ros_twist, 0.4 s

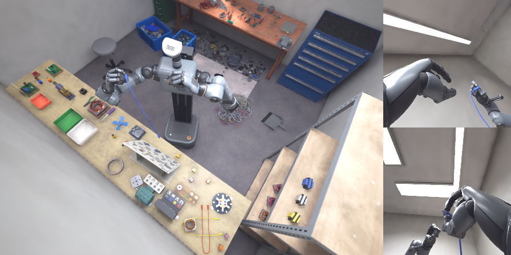R 418 -171 810, -19 97 17, 15 -14 98, 0, tips 16 34 107, 25 56 109, 6 45 64, -14 43 57. L 451 67 855, 10 -93 -34, 7 35 -93, 5, tips 24 -32 124, 25 -68 125, 6 -40 65, -13 -37 59. Base. Camera 981 244 1517, -43 -5 -90, -17 99 2

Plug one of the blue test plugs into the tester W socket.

right_twist: {linear: {x: 0.009, y: 0.207, z: 0.120}, angular: {x: 0.00, y: 0.00, z: 0.00}}
right_gripper: {position: 0.000}
right_thumb: {thumb_x: 0.000, thumb_y: 0.000, thumb_z: 0.000}
right_index: {index_x: 0.000, index_y: 0.000, index_z: 0.000}
right_middle: {middle_x: 0.000, middle_y: 0.000, middle_z: 0.000}
right_ring: {ring_x: 0.000, ring_y: 0.000, ring_z: 0.000}
left_twist: {linear: {x: -0.019, y: -0.028, z: 0.047}, angular: {x: -0.16, y: -0.02, z: -0.27}}
left_gripper: {position: 0.004}
left_thumb: {thumb_x: 0.000, thumb_y: 0.000, thumb_z: 0.000}
left_index: {index_x: 0.000, index_y: 0.000, index_z: 0.000}
left_middle: {middle_x: 0.000, middle_y: 0.000, middle_z: 0.000}
left_ring: {ring_x: 0.000, ring_y: 0.000, ring_z: 0.000}
cmd_vel: {linear: {x: 0.000, y: 0.000}, angular: {z: 0.000}}
